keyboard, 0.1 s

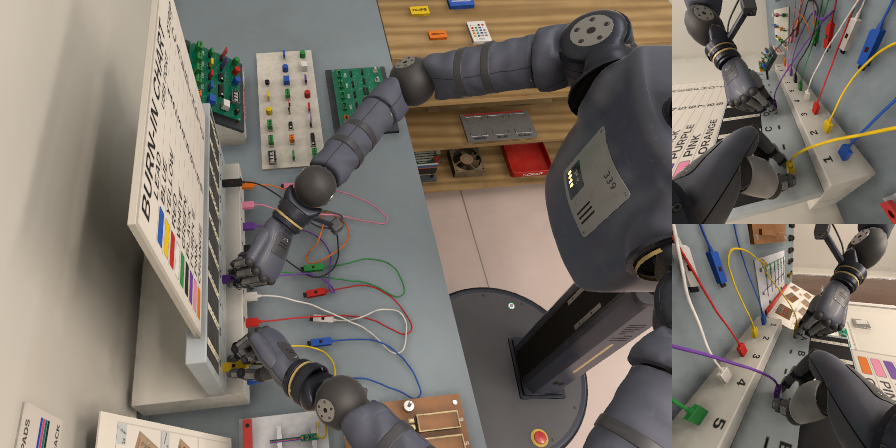R -166 865 423, -82 57 -7, 5 -5 -100, 1, tips 15 35 125, 16 57 127, 7 45 62, -10 43 56, -22 42 51. L -147 864 264, -82 57 -9, 17 9 -98, 2, tips 15 -34 126, 16 -57 127, 6 -45 62, -10 -43 56, -22 -42 51. Base. Camera 992, 2 85 53, 100 -2 0

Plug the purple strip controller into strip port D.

R> d4 r1 x1 thumb 0 -8 3 index -1 8 3 L> d3 r1 w1 x2 thumb -1 9 3 index -2 -9 3 B 1 0 0.0
